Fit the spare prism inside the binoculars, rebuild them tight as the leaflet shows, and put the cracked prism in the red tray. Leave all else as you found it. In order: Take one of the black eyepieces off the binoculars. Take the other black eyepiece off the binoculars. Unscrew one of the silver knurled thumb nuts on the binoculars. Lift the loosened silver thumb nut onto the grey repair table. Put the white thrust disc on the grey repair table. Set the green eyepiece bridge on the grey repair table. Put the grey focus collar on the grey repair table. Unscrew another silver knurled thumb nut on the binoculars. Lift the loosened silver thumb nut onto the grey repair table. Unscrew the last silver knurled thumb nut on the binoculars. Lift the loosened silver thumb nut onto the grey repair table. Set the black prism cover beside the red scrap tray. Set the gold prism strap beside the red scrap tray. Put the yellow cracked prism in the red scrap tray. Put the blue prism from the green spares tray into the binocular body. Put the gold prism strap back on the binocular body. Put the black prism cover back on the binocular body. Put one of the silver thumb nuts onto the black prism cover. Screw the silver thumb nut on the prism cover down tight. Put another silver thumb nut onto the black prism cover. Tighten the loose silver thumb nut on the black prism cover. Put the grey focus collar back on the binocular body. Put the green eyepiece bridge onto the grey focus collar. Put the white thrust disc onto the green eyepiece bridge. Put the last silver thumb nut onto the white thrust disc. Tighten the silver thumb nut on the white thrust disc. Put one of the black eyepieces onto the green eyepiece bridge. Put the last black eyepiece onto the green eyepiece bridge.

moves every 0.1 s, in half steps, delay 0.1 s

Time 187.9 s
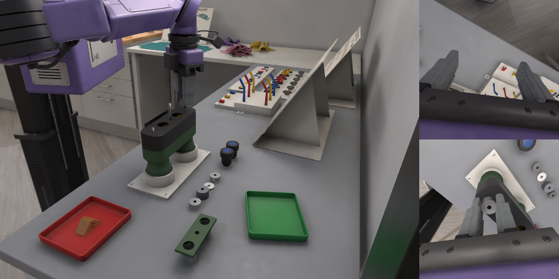C527 R484565426500600500558500419024e430515362 L474542504500600500510500599094e452481585

R500500500
R500502502
R502504502
R502506502
R502508502
R500510500
R500510500
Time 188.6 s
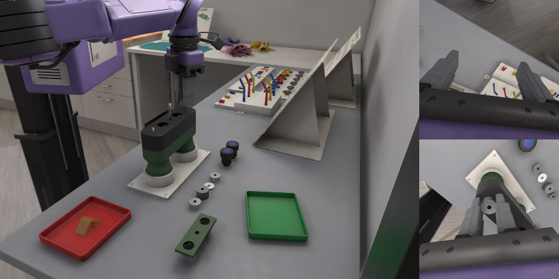C527 R484566426499600500558500419024e430515362 L474542504500600500510500599094e452481585

R500510500e499514496
R500510500e499514496
Re500508498
hold
hold
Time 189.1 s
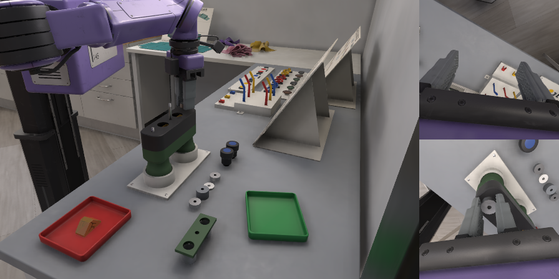C527 R484568426500600500558500419024e431517362 L474542504500600500510500599094e452481585

hold
hold
R500500500500546500500
R500500500500592500500
R500500500500632500500e496480501
R500500500500648500500
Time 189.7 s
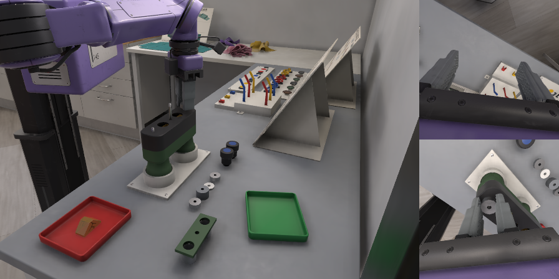C527 R484569426500600500536500407024e430515362 L474542504500600500510500599094e452481585

R500500500500654500500
R500500500500656500500e494476503
R500500502500658500500
R500498502500658500500
R500498502500658500500e494474503
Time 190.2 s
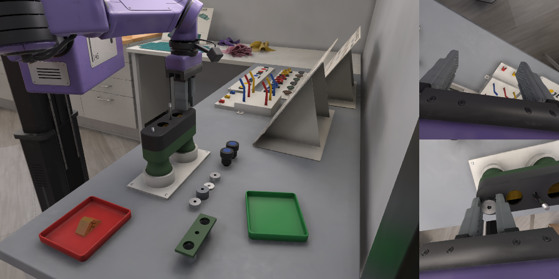C527 R484569426500600500440500420024e429510362 L474542504500600500510500599094e452481585

R500498502500658500500
R500498502500658500500
R500498502500658500500e495470507
R500498502500658500500
R500498502500658500500
